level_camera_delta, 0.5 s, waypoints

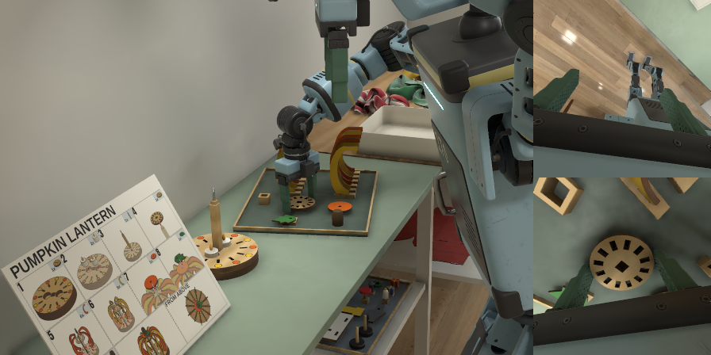R 45 788 1855, 2 100 0, 72 -2 69, 82. L 82 281 1074, 0 100 0, 0 0 100, 110. Base. Camera 812, -2 36 93, 100 5 0

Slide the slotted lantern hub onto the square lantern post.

R496485496500500501487 L500500500500500502500 B500500500
